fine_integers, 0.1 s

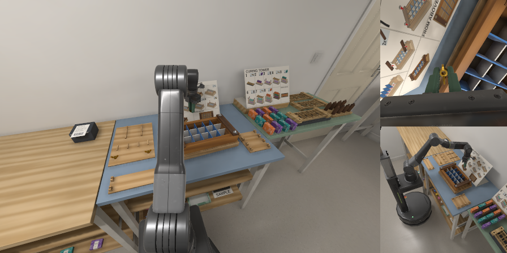R 675 -240 1000, 0 0 -100, -85 -53 0, 15. Base. Camera -84 -24 1491, 75 -20 -62, -26 -97 0
67498,-23966,100020,-27445,15207,20,1470,0,0,0

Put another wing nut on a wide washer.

66527,-28324,100028,-27948,14397,-69,19,6,11,0
